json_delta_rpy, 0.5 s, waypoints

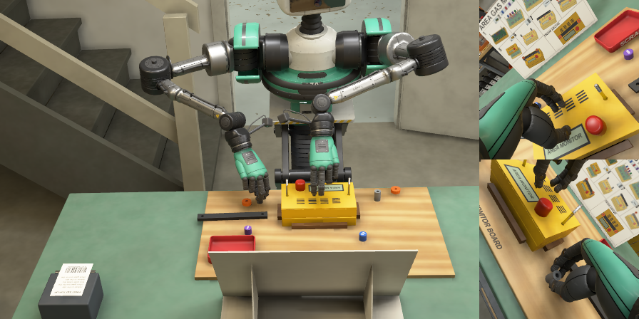R 481 -164 42, 1 2 -100, 87 50 2, 9, tips 15 34 124, 24 59 125, 7 56 126, -10 43 56, -22 42 51. L 537 -1 103, 0 0 -100, -100 -2 0, 32, tips 15 -24 124, 24 -70 125, 6 -70 125, -10 -40 66, -21 -39 60. Base. Camera 2077 -64 1151, -85 -8 -53, -6 100 -6

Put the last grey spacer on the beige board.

{"right": {"position": {"x": 0.0, "y": 0.0, "z": 0.1}, "grip": 0.00, "thumb": {"thumb_x": 0.0, "thumb_y": 10.2, "thumb_z": -3.1}, "index": {"index_x": -1.0, "index_y": -4.4, "index_z": -1.3}, "middle": {"middle_x": -0.4, "middle_y": -6.3, "middle_z": -3.1}, "ring": {"ring_x": -0.1, "ring_y": 0.3, "ring_z": -0.2}, "little": {"little_x": 0.5, "little_y": -0.4, "little_z": 0.7}}, "left": {"position": {"x": -0.1, "y": 0.3, "z": 0.2}, "grip": 1.00, "thumb": {"thumb_x": -1.3, "thumb_y": 56.4, "thumb_z": -13.9}, "index": {"index_x": -2.9, "index_y": -55.8, "index_z": -14.9}, "middle": {"middle_x": -1.9, "middle_y": -53.7, "middle_z": -12.1}, "ring": {"ring_x": -5.6, "ring_y": -58.9, "ring_z": 48.0}, "little": {"little_x": -5.3, "little_y": -40.6, "little_z": 41.3}}, "base": {"forward": 0.1, "left": 0.0, "turn_left": 0.0}}
